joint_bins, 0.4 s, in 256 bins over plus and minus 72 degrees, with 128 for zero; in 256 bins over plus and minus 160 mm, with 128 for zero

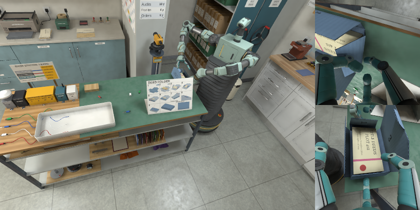R joints 44 95 -79 129 -89 19 -111, 358 -328 85, 47 55 -69, 60 -77 -20, 117, tips 0 -99 137, 38 23 147, -51 25 148. L joints 97 -1 -126 95 -109 36 -159, 457 -136 36, 12 -39 -91, -26 87 -41, 11, tips 0 -2 145, 17 -10 108, -16 -10 108. Torso joints 384. Base. Camera 1660 519 1162, -51 -43 -74, -72 69 10

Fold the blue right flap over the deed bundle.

129 130 130 129 130 130 127 227 128 128 128 128 128 128 123 133 128 131 129 129 132 127 129 131 18 128 128 128 128 128 128 128 128 128 128 128 128 128
